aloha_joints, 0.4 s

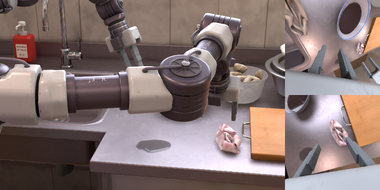R joints 87 33 -71 72 -76 -6 87, 685 -167 106, 37 33 -87, 63 -77 -3, 78. L joints 109 30 -116 66 -58 33 156, 670 195 130, 18 -38 -91, 33 -85 42, 36. Torso joints 683. Camera -139 -1018 627, 53 77 -37, 82 -57 -2
[1.909, 0.531, -2.019, 1.144, -1.004, 0.572, 2.721, 0.35, 1.514, 0.578, -1.234, 1.253, -1.325, -0.099, 1.513, 0.75, 0.683]

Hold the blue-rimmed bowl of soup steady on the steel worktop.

[1.720, 0.450, -1.952, 0.768, -0.889, 0.660, 2.661, 0.35, 1.677, 0.221, -1.652, 0.585, -1.309, 0.212, 1.284, 0.75, 0.684]
